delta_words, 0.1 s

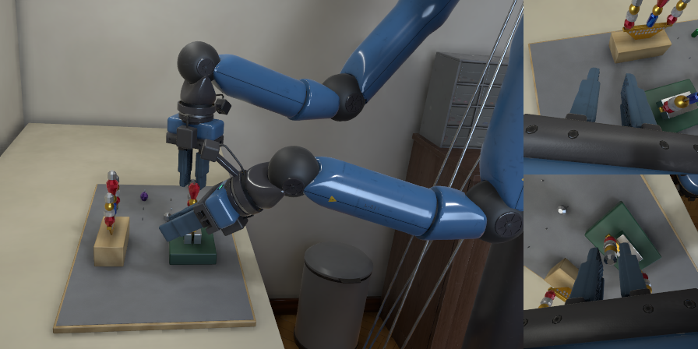R -96 380 925, 0 100 0, 95 0 -33, 22. L -105 393 758, -79 58 20, 25 0 97, 28. Camera 514, 3 36 93, 100 -9 0

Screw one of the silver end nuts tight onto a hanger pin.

R right 0 ccw 25 L right 0
